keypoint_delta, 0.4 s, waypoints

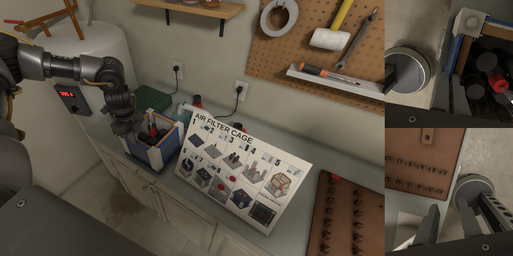R 476 392 20, 0 100 0, -9 0 -100, 30. L -231 543 460, 0 100 0, 54 0 84, 3. Base. Head 25 46. Camera 1589, 0 72 70, 100 0 0

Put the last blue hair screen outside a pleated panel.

R500500501500499500501499500 L500500500508500513492500487 B500500501 E500500
